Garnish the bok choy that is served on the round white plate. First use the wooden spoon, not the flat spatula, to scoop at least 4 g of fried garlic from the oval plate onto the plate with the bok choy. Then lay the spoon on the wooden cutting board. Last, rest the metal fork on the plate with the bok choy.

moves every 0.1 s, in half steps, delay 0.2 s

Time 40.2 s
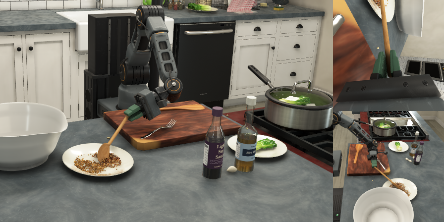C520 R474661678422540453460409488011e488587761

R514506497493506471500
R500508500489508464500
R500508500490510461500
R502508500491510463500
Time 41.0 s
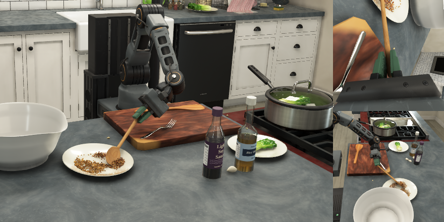C520 R481663676436561454430429503011e486585763

R504508499491508463500
R504508499491510463500
R505506497493510463500
R505504497493510463500
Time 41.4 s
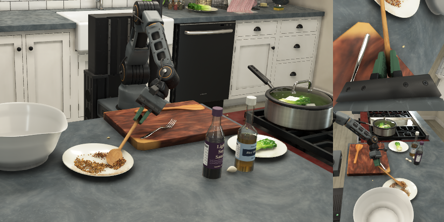C520 R481664676451573452414451514011e483583767

R508506498491510463500
R508504498491510463500
R505502497491510465500
R503500497494506477500
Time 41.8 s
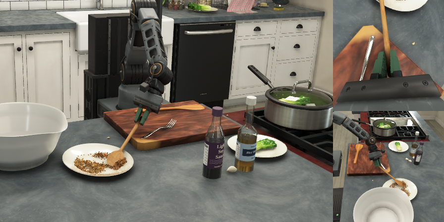C520 R483665675467580449406476523011e480581769

R502500500
hold
hold
hold
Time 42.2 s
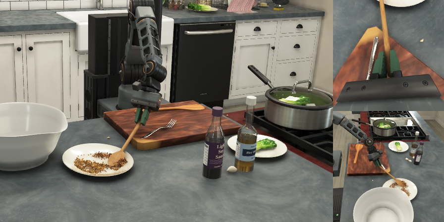C520 R484665674479582446404494528011e478581771

R506490500495506487500
R515480502489512474500
R525472508483512467500
R535468516481510468500
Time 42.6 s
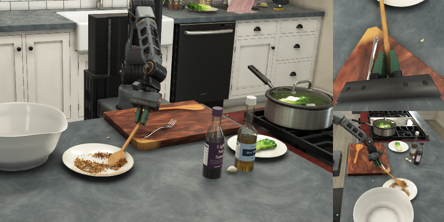C520 R484665674481582446404497529011e478580772

R557464529482508471500
R577462542484504477500
R589468552486498487500
R592476555490492494500
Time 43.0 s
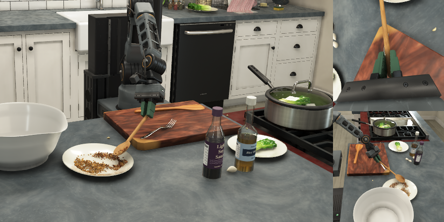C520 R491658678494577437409522535011e477578780

R596484552494488501500
R597488550497484503500
R594494546497480505500
R589500543497476505500
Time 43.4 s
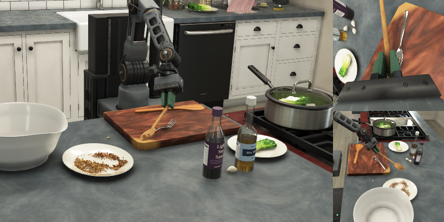C520 R510653689501572431409530530011e477576789

R586504540500474506500
R584506537502472508500
R581506535502470508500
R578508532501470510500
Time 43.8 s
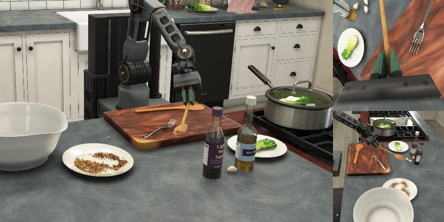C520 R529652698509572431405527515011e479576790

R577508526501468512500
R573508519502468516500
R566506510501468520500
R558504502500470525500
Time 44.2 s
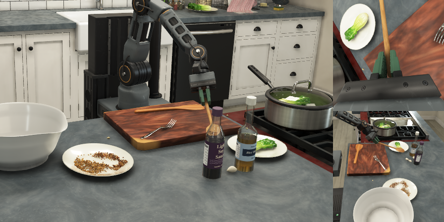C520 R546654705518573435402519494011e484577788

R551504491498472525500
R546504484499474527500
R541504481497476528500
R534502481494478526500
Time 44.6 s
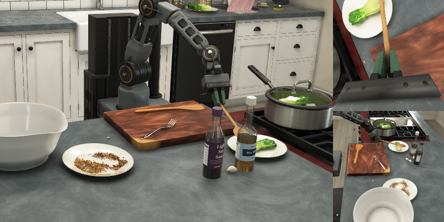C520 R558655705519577439404503473011e491579784

R519500487491484529500
R507500494488490534500
R502498500486492534500
R500500500487490536500
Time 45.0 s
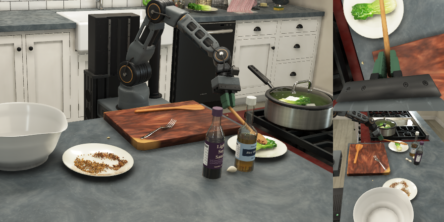C520 R565656702512578439410482459011e498582779

R500498500487490536500
R502500500485492537500
R502498500484492535500
R502500500487490536500
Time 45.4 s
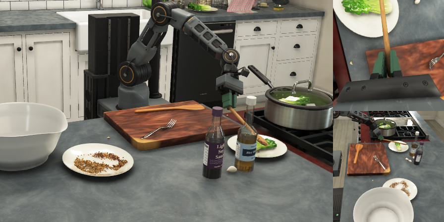C520 R565655702497573432421456457011e503585779

R500498500487490536500
R502498500487490536500
R502498500487492536500
R502498500487492536500
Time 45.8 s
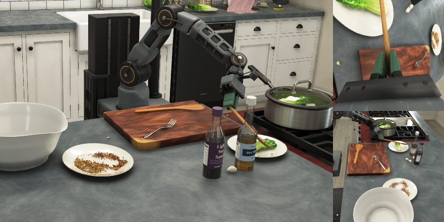C520 R566655702483563424439433458011e509588778

R502498500485490537500
R502498500485490537500
R502498500486490534500
R502500500487490532500
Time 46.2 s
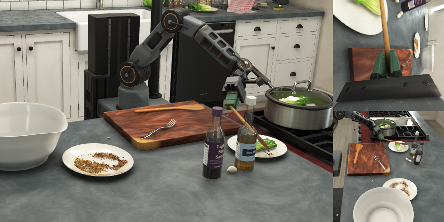C520 R566655702473550417462416462011e514591778

R500498500491494521500
R500500500496498509500
hold
hold
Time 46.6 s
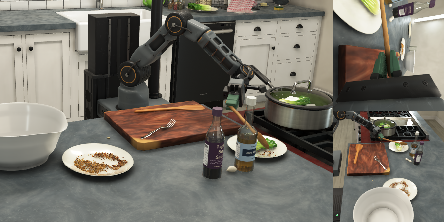C520 R567655702469536412483407468011e517593778

hold
hold
R468486506
R435474512500500502500
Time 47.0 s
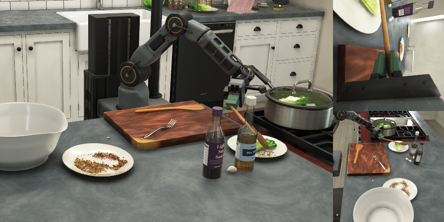C520 R567655702469536412484407468011e517594777

R405466516500502502500
R393468510501504504500
R386474504500506502500
R380478499500508500500
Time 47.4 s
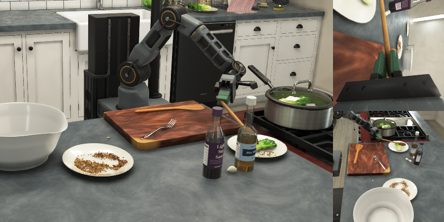C520 R555650704469535412485407468011e509587780

R381484495500510500500
R382490491500514498500
R381494485500516498500
R382496480499516496500
